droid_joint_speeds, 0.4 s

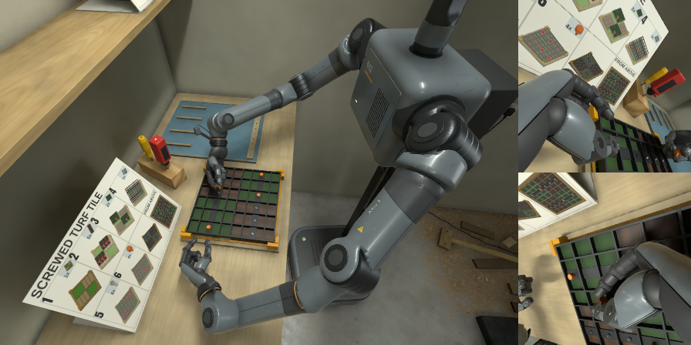R joints 29 28 -34 83 80 -65 87, 567 -4 986, -27 95 -15, 42 -3 -91, 4, tips 17 35 123, 24 56 124, 6 55 124, -14 43 56. L joints 40 44 -83 40 17 61 137, 611 214 969, -17 -97 -15, -97 14 19, 11, tips 17 -27 123, 25 -65 125, 6 -44 75, -13 -40 67. Torso joints 826. Base. Camera 448 561 1726, -3 -63 -77, -100 5 0

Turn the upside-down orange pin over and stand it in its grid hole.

[0.16, 0.09, -0.30, 0.17, -0.45, 0.05, 0.01, 1.00, -0.003, -0.001, 0.000, 0.002, 0.001, 0.001, 0.000, 0.000, 0.000, 0.000, 0.000, 0.000, 0.00, 0.00, 0.00, 0.00, 0.00, 0.00, 0.00, 0.89, 0.000, 0.000, 0.000, 0.000, 0.000, 0.000, 0.000, 0.000, 0.000, 0.000, 0.000, 0.000, 0.001, 0.000, 0.000, 0.000]
